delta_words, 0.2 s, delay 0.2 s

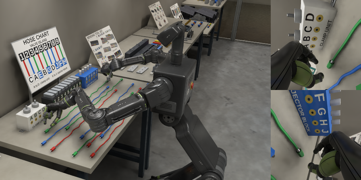R -153 898 2122, 20 74 64, -92 -9 39, 14, tips 15 26 124, 15 67 125, 6 43 75, -10 40 66, -21 39 60. L -418 900 1440, -30 74 -60, 93 9 -35, 14, tips 15 -26 124, 15 -67 125, 6 -44 74, -10 -40 66, -21 -39 59. Base. Camera 1804, 2 43 90, 100 -5 0

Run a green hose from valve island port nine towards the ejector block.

R left 11 down 35 away 3 ccw 1 close 10t502510498i501491498m500500497r500500498l500500499 L left 10 down 32 tipaway 0 close 11t502489498i502509498m500500498r500500498l501500499 B500500500
